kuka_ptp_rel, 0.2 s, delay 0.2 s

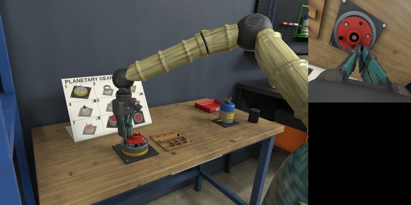R joints 132 13 44 90 -43 -65 42, 780 3 79, -1 0 -100, -10 99 0, 8. Torso joints 470. Base. Camera 66 376 473, 77 -56 -31, -58 -81 3

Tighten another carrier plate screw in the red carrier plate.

PTP_REL {A1 -1.84, A2 1.40, A3 3.24, A4 -0.03, A5 -3.07, A6 -1.85, A7 -14.80}
GRIP(23.4)
